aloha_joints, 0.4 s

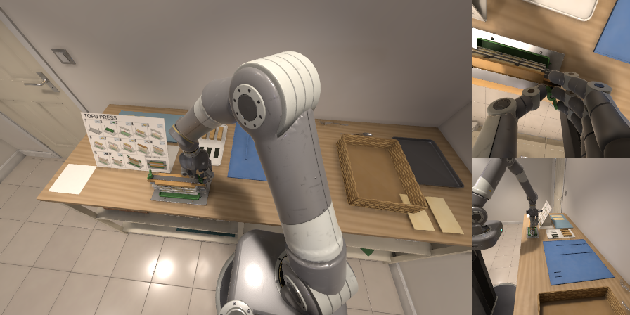R joints -38 32 15 109 -24 47 122, 382 401 156, 0 0 -100, 29 -96 0, 6, tips 0 -19 176, 30 4 173, 0 11 176, -30 23 179. Torso joints 874. Base. Head 10 55. Camera 10 170 872, 57 10 -82, 17 -99 0
[-0.671, 0.560, 0.268, 1.904, -0.427, 0.824, 2.121, 0.04, 0.000, -0.019, 0.176, 0.030, 0.004, 0.173, 0.000, 0.011, 0.176, -0.030, 0.023, 0.179, 0.874, 0.000, 0.000, 0.000, 0.173, 0.958]

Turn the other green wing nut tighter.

[-0.640, 0.568, 0.306, 1.904, -0.469, 0.824, 1.948, 0.06, 0.000, -0.022, 0.176, 0.030, 0.007, 0.173, 0.000, 0.013, 0.175, -0.030, 0.025, 0.179, 0.874, 0.000, 0.000, 0.000, 0.173, 0.958]
